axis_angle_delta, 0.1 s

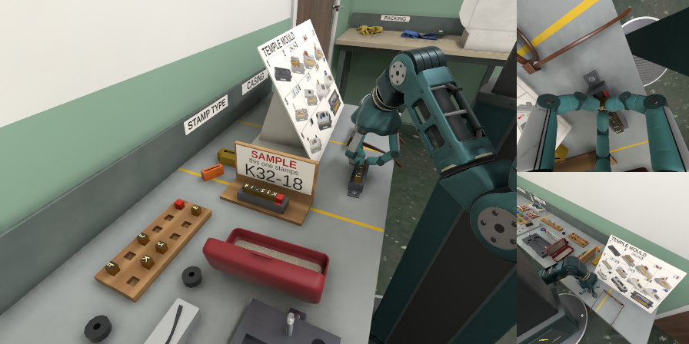R -58 -266 28, 3 -2 -100, 62 79 0, 12, tips 0 -14 136, 11 7 136, -13 8 136. Base. Camera 497 -52 395, -57 -57 -59, -71 71 0

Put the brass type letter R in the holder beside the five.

position: 0.0 0.0 0.0; gripper: 1.5; thumb: 0.0 -0.2 0.0; index: 0.2 0.1 0.0; middle: -0.1 0.1 0.0
base: 0.0 0.0 0.0
